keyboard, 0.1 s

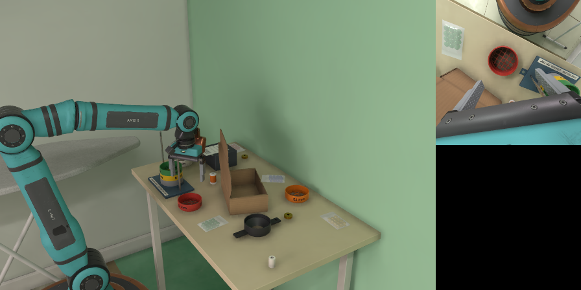R -137 750 1422, -1 100 0, -92 -1 39, 110. Camera 870, -1 41 91, 100 3 0

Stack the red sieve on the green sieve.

> f13 s3
